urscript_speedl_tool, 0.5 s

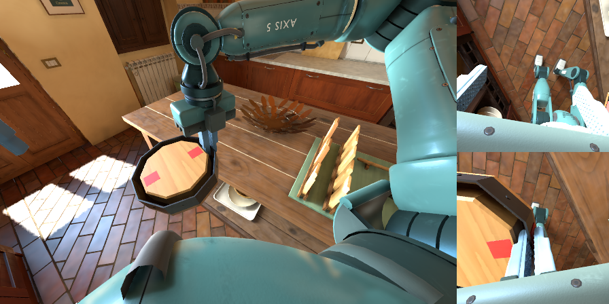R -44 242 258, 0 100 0, 80 0 59, 6. L -396 164 159, 0 100 0, 93 0 36, 110. Base. Head -21 45. Camera 509, 0 70 71, 100 0 0

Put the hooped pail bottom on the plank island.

speedl(in_tool([0.000, 0.000, 0.000, 0.00, 0.00, 0.00]), a=5) # right
rq_move(254) # right
speedl(in_tool([0.000, 0.000, 0.000, 0.00, 0.00, 0.00]), a=5) # left
rq_move(0) # left
set_base([0.150, 0.074, -0.375])
set_head([0.00, 0.00])
